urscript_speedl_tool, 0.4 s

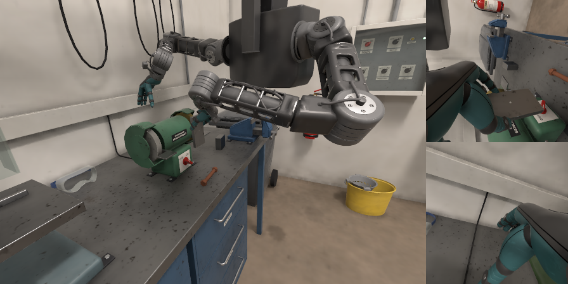R -328 151 963, -15 98 -15, -72 -1 69, 96, tips 15 -12 123, 21 106 124, 4 106 125, -13 107 122. L -67 200 726, -58 68 44, -60 0 -80, 31, tips 19 -17 124, 18 -81 126, 6 -45 63, -10 -43 56. Base. Camera 1364, -2 35 94, 100 6 0

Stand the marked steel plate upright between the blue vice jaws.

speedl(in_tool([0.000, 0.000, 0.000, 0.00, 0.00, 0.00]), a=5) # right
rq_move(0) # right
set_thumb([0.000, 0.000, 0.000]) # right
set_index([0.000, 0.000, 0.000]) # right
set_middle([0.000, 0.000, 0.000]) # right
set_ring([0.000, 0.000, 0.000]) # right
speedl(in_tool([0.000, 0.000, 0.000, 0.00, 0.00, 0.00]), a=5) # left
rq_move(212) # left
set_thumb([0.000, 0.000, 0.000]) # left
set_index([0.000, 0.000, 0.000]) # left
set_middle([0.000, 0.000, 0.000]) # left
set_ring([0.000, 0.000, 0.000]) # left
set_base([-0.130, -0.046, 0.047])
